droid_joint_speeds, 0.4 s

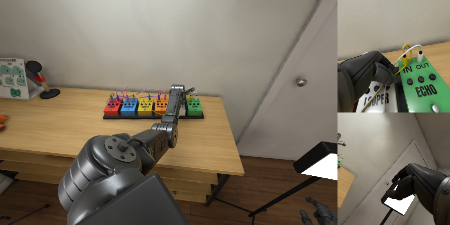R joints 55 60 -94 138 -49 -48 104, 439 -62 212, 68 46 -57, 47 32 82, 15, tips 13 20 105, 13 59 105, 5 36 62, -8 34 55, -18 32 50. L joints 43 22 36 53 -5 -56 33, 614 591 78, 41 -17 -90, -38 -92 1, 4, tips 13 -26 105, 13 -50 106, 5 -37 63, -8 -34 55, -18 -33 50. Torso joints 739. Base. Head 54 42. Camera 100 68 617, 43 61 -66, 81 -58 0

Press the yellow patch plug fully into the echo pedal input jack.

[0.00, 0.00, 0.00, 0.00, 0.00, 0.00, 0.00, 0.82, 0.000, 0.000, 0.000, 0.000, 0.000, 0.000, 0.000, 0.000, 0.000, 0.000, 0.000, 0.000, 0.000, 0.000, 0.000, 0.06, 0.02, -0.08, -0.07, -0.12, -0.06, 0.04, 0.99, 0.000, -0.014, -0.002, 0.002, 0.012, -0.002, 0.000, 0.000, 0.000, 0.000, 0.000, 0.000, 0.000, 0.000, 0.000, 0.000, 0.000, 0.000, 0.000, 0.00, 0.00]
